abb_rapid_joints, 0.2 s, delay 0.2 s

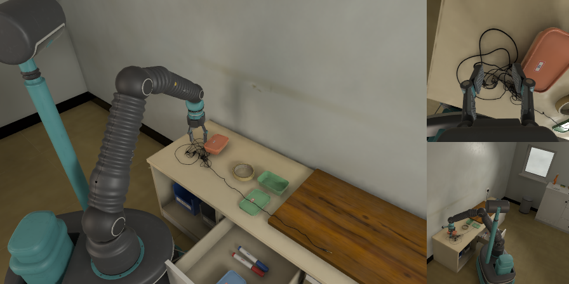R joints -62 32 95 0 53 164, 336 519 449, 0 0 -100, 98 -20 0, 50. Torso joints 89. Camera 399 -596 1282, 0 79 -61, 100 -4 -4
MoveAbsJ [-62.1,32.2,94.6,-0.2,53.0,163.8], vmax, fine, tool0;
g_MoveTo 49.9;
Set_torso [89.0];

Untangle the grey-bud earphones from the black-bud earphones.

MoveAbsJ [-63.0,31.4,96.1,-0.2,52.3,149.6], vmax, fine, tool0;
